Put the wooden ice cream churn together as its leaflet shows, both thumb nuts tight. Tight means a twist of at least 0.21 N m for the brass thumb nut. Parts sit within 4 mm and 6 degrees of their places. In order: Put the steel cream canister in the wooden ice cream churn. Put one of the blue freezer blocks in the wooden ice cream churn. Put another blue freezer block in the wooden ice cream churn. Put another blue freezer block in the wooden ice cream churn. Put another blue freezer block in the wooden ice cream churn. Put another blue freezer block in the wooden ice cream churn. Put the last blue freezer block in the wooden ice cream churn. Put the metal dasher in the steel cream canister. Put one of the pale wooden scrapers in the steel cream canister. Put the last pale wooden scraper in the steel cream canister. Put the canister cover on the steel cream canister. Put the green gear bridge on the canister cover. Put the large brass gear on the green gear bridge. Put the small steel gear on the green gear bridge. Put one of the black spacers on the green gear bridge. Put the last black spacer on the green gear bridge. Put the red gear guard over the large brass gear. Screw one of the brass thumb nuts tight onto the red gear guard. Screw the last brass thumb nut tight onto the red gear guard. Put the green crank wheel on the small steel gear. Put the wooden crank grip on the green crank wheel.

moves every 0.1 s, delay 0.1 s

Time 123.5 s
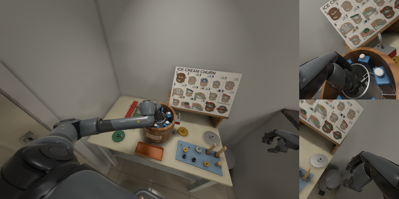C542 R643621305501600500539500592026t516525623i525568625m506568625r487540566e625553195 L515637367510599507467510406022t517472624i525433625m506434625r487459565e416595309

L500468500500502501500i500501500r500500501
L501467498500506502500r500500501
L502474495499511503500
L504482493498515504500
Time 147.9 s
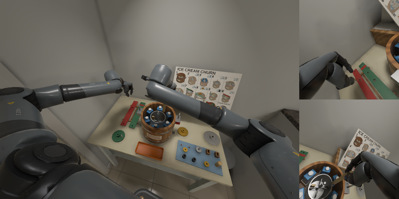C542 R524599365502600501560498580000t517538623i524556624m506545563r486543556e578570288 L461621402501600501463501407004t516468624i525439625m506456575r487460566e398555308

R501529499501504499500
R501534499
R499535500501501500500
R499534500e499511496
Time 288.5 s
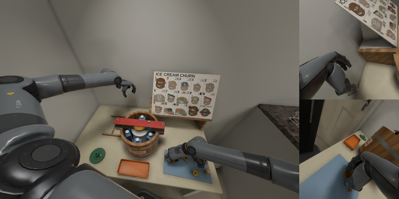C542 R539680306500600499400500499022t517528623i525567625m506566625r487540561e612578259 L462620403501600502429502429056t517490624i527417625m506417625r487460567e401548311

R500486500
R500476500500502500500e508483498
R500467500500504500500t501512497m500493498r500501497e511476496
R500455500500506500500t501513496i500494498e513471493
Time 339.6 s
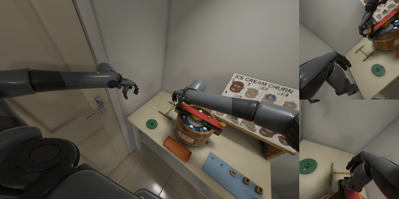C542 R548625379500600501467500594029t520525624i526570624m506570625r487540566e600551279 L471605380501600500429501429056t517490624i527417625m506417625r487460567e395534298

R524500490t497498500 L505499498
R525499499499501500500 L505499499
R530501506499502499500t499498500
R529502507m500486497 L502500501
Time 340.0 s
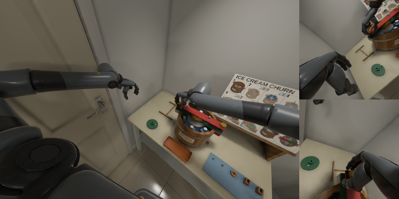C542 R556624377500600501467499594037t517524623i526572625m506582627r487540566e603550277 L471605380501600500429501429056t517490624i527417625m506417625r487460567e395535299

R527502511m500486496
R520501515i499490499m500490497
R502500517i499490499m500499500
R484500519i500498500m500503501 L498500500
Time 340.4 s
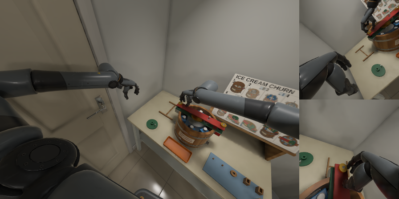C542 R563625383500600500468500595029t517523623i526570625m506566623r487540566e599552280 L471604380501600500429501429056t517490624i527417625m506417625r487460567e394535299

R474500512i500501500 L495501501
R474500503m500503501e489497508 L495501500
R476499495
R474499490t507506500 L500499498
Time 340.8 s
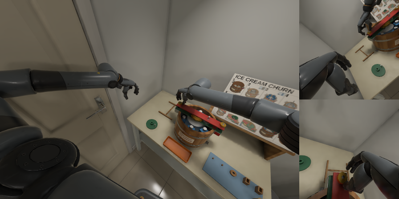C542 R556625387501600500468500595038t509516623i526570624m506570624r487540566e594551283 L471605379501600500429501429056t517490624i527417625m506417625r487460567e394535298

R478499485t511510500
R485499482t513513500
R504499491500500500500t505508500
R521500501t499501500 L501499500
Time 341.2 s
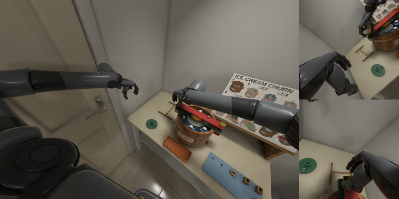C542 R550625380501600500467500595030t519524623i526570624m506570625r487540566e599550281 L471605379501600500429501429056t517490624i527417625m506417625r487460567e395534298

R523501504t497498500 L506499500
R511501501
R502500500500501500500t498498500 L501500501
R498499500t499499500
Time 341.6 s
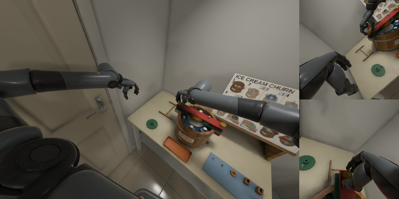C542 R556625382500600500468500595030t517524623i526570624m506570625r487540566e598551280 L471604380501600500429501429056t517490624i527417625m506417625r487460567e393535299

hold
R499499500 L500500499
R500499500500499500500
R499499500
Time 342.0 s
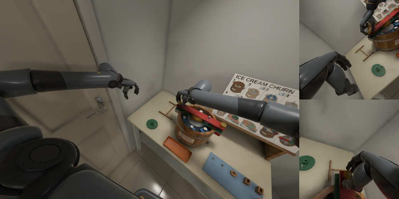C542 R556625382500600500468500595031t517523623i526570624m506570625r487540566e599551280 L471604380501600500429501429056t517490624i527417625m506417625r487460567e394535299

hold
Rt500501500i500499500m500498500
Rt500505500i500496500m500495500
Rm500495500
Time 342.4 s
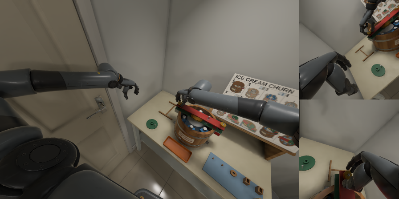C542 R555625382500600500467500595030t517523623i526570624m506570625r487540566e599550280 L471605380501600500429501429056t517490624i527417625m506417625r487460567e394535298

Rt500501500i500496500m500495500
Rt500499500i500496500m500499500
Ri500498500
Rt501513497i500496499m500494498r500500499
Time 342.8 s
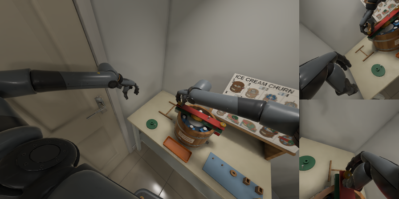C542 R555625382500600500467500595026t517524624i525566625m506566625r487540566e599550280 L471604380501600500429501429056t517490624i527417625m506417625r487460567e394535298

Rt503526492i499491497m500489495r500500497
Rt503529490i499489496m500487494
R500499500500505500500i499488496m500487494r500500497e500496500
R500499501500512500500t504530489i499486496m500485494r500500497e499496501
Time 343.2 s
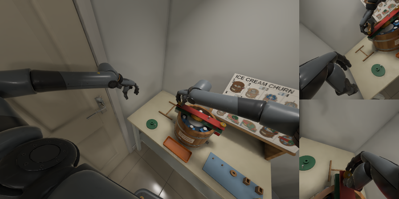C542 R555625382500600500468500595021t516527623i525565624m506565624r487540564e599550280 L471604380501600500429501429056t517490624i527417625m506417625r487460567e394535299

R500499501500515500500t505533487i499485495m500483493
R501499501500516500500t506537484i499484494m500481492r500500497
R501499501500516500500t507537484r500500497
R502499500500516500500
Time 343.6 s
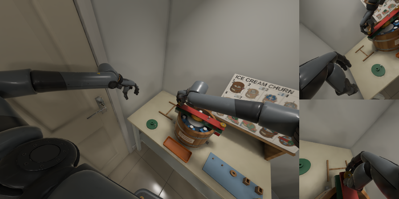C542 R555625382500600500490500599020t514528623i525563624m506566625r487540560e598551281 L471605380501600500429501429056t517490624i527417625m506417625r487460567e394535299

R502499500500516500500i499486495m500480491r500501498
R502499500500516500500e496498504
R502499500500515500500
R502499500500516499500t509536484r500501499
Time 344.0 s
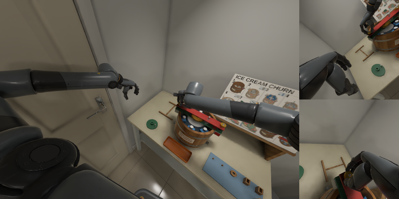C542 R555624382500600500515500599020t514528623i525562624m506566625r487541558e596550282 L471604380501600500429501429056t517490624i527417625m506417625r487460567e394535298

R503499500500516499500
R503499499500515500500
R503499499500511500500t509536484m500479490r500501499
hold
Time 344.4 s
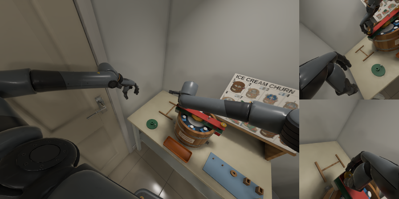C542 R555624382500600500533500594020t514528623i525562624m506567625r487542557e594552283 L471604380501600500429501429056t517490624i527417625m506417625r487460567e394535298

hold
R501500499500500500500 L501499499
hold
hold
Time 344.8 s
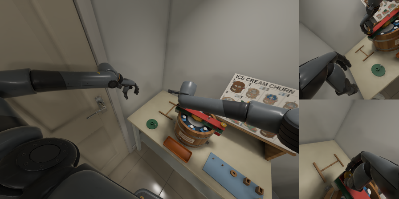C542 R555624382501600500534499594020t514528623i525562624m506567625r486543556e593552284 L471604380501600500429501429056t517490624i527417625m506417625r487460567e394535298

Rt510536485
Rt510534486i499487495m500479490
Rt505517495i499494498m500489496
Rt499500500i500501500m500499500
Rt498499500m500501500
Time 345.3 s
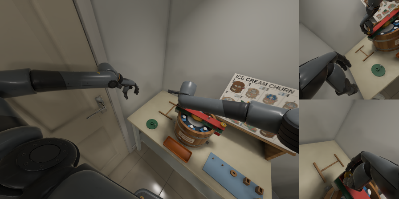C542 R554624382501600501534499594020t516528623i525563624m506567625r486543556e593552284 L471604380501600500429501429056t517490624i527417625m506417625r487460567e394535298

Rt499499500i500501500m500502500
Rt499499500i500501500m500502500
R500500499t499497500i500503500m500503500 L500499499
Rt501493499i501508500m500505499r500499504
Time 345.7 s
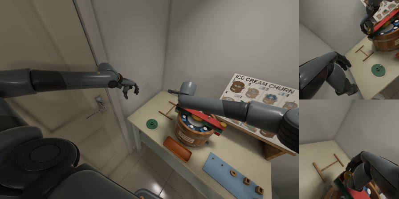C542 R555624382501600500535499594027t514525623i525566624m506570625r486543556e593552284 L471604380501600500429501429056t517490624i527417625m506417625r487460567e394535298

Rt502494500i501509500m500503499r500498506
Rt502497500i500505500r500498508
Lm500501500
R500495500t501501500r500500504 L505500500500498500500t500495500i500505500m500505500
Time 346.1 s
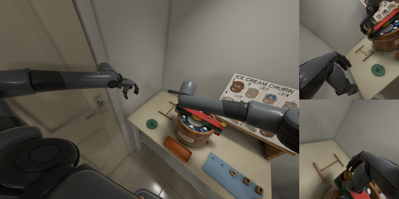C542 R555624382501600500535500594037t516520623i526573624m506573624r487540565e593552284 L471604380501600500430501429056t517490624i527417625m506417625r487460567e394535298

R502488500499501500500 L514500499500496500500
R509487498499502500500 L526502497500493500500m500505500
R517492496500502500500r500500501 L536505497500490500500t500496500i500504500m500504500
R530497494500503500500 L542513497500487500500i500502500
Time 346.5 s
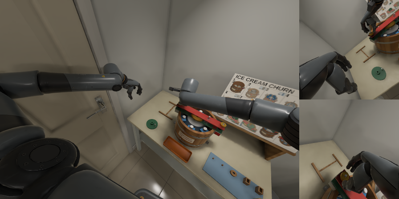C542 R558620381501600500537500593036t517520623i526573624m506573624r487541566e596549282 L481605379501600500437501422046t517485624i526422625m506423625r487460567e397539304

R544499490500504500500e522495484 L544524497501485500500t501489498i500506499m500506498r500499498
R553499487500505500500e525493480 L540536497501485500500t500499500i500501500m500501500r500499500
R558499485500506500500e527494475 L533545497501487500500t500491499i500505500m500505499r500500499
R559499481499506500500e526497474 L525552497501488500500t499504501i500498501m500498501r500500501
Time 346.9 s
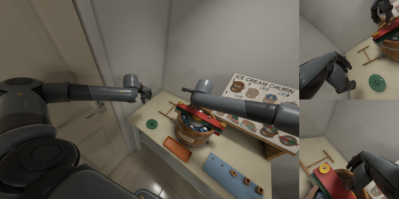C542 R580619376501600500544500590036t517520623i526573624m506573624r487541567e606547273 L498620378500600501456501410036t517479623i526426625m506426624r487459566e406555316

R557499478499506500500e525494471 L518556498500489500500i500499500
R555499475500506500500e523493470 L513559498500490500500r500500501
R554500471500507500500e522496468 L509561498501491500500
R551500466499507500500e521495464 L505558499501493500500
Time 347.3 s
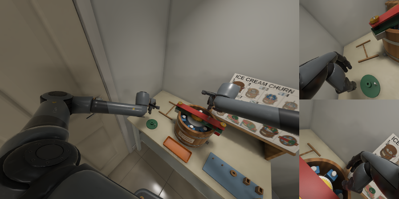C542 R605619365501600500553500585036t517520623i526573624m506573624r487541567e617545260 L505645378500600501470501404040t516482624i526425625m506425625r487460567e416573321

R547500461499506500500e519493462 L502554499500494500500
R543500457500506500500e517492459 L500544499500495500500
R539500453500507500500e515492455 L499530500
R534499449499507500500e511490455 L498517500501499500500
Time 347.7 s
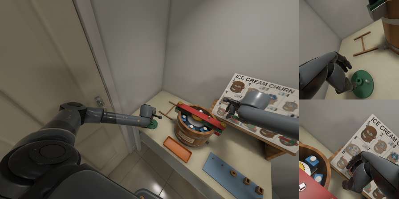C542 R625619346501600500561500579036t517520623i526573624m506573624r487541567e625542241 L506664378500600501477501403040t516482624i526425625m506425625r487460567e421584319

R531499447499506500500 L499507500
R527500445499506500500
R525500444500506500500
R522500447500506500500
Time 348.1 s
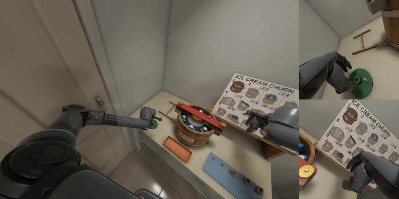C542 R638619322501600500568500573036t517520623i526573624m506573624r487541567e627538219 L506666378500600502478502403040t516482624i526425625m506425625r487460567e422585319

R518500452499505501500
R513502464499503501500
R508504478499502500500
R504504490
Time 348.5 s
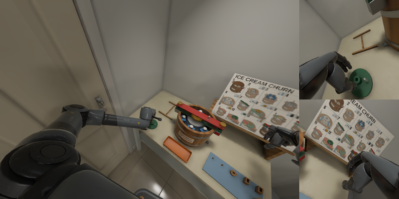C542 R644620306500600499572500569036t517520623i526573624m506573624r487541567e625535206 L506666378500600502478502403040t516482624i526425625m506425625r487460567e422585319

R501502497 L500500500
hold
hold
L499501500
L499508500
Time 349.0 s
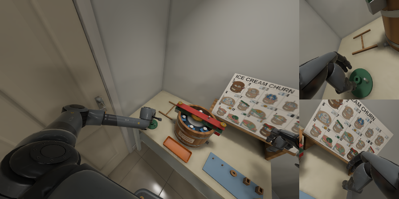C542 R644620305500600499572501569036t517520623i526573624m506573624r487541567e625535205 L506666378500600502478502403040t516482624i526425625m506425625r487460567e422585319

L498516501499500500500
L499522500
L500524500e508511498
L500520500e507508498
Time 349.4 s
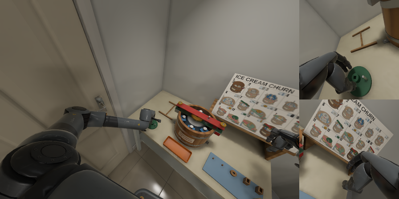C542 R644620305500600499572501569036t517520623i526573624m506573624r487541567e625535205 L505673378500600501478501403040t516482624i526425625m506425625r487460567e424589318

L500513500t500496500i500503500m500503500e505506498
L500507499t500493500i500505500m500505500
Lm500505500
Lt500495500i500505500m500505500
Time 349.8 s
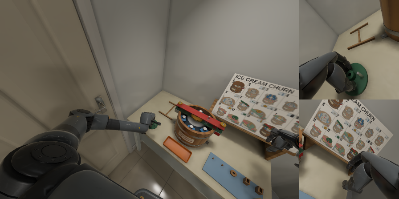C542 R644620305500600499572501569036t517520623i526573624m506573624r487541567e625535205 L505679378500600501478501403033t516478624i526428625m506428625r487460567e426591318

Lt500495500i500505500m500505500
Lt500496500i500505500m500505500
Lt500498500i500505500m500505500
Lt500501500i500501500m500505500
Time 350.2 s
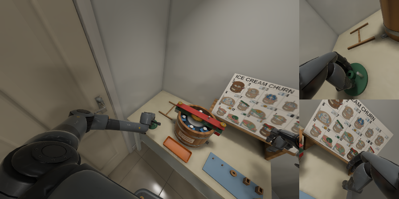C542 R644620305500600499572501569036t517520623i526573624m506573624r487541567e625535205 L505678378500600501478501403024t516474624i525433625m506434625r487460567e426591318

Lm500505500
Lt501497499i500502499m500501499
Lt501488497i500506499m500503498r500500499
Lt502481495i499509498m500506497r500500497
L500500500t502481495i499509498m500507497
Lr500500497
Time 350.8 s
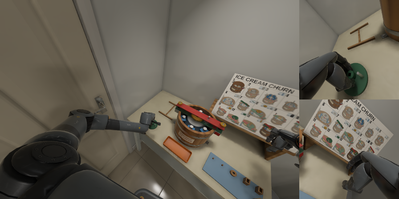C542 R644620305500600499572501569036t517520623i526573624m506573624r487541567e625535205 L505679378500600501478501403020t516472623i525434625m506437624r487460564e426591318

L500498500r500500497
L500491500i499509497r500500497
L500481501r500500497
L500467501500503500500t502481494i499511497m500508497r500500497
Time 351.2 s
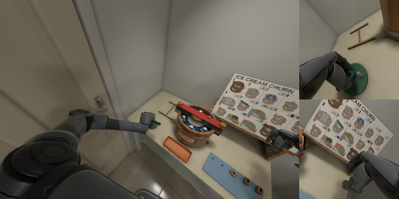C542 R644620305500600499572501569036t517520623i526573624m506573624r487541567e625535205 L505676378500600501478501403020t516472623i525434625m506437624r487459561e424589318

L500454499500505500500t502479493i499512496m500509496e484472507
L500442500500505500500t503477492i499513496m500510496r500499497e483465508
L500437500500506500500e483463506
L503435499499508500500e485464504
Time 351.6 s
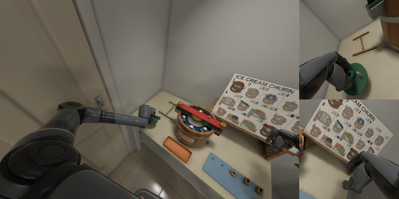C542 R644620305500600499572501569036t517520623i526573624m506573624r487541567e625535205 L505655378501600501471501404019t516471623i525434625m506437624r487459558e417576320

L506436498499509500500r500499499e489463504
L512439496500511500500
L519443494500514500500
L529450491499518500500
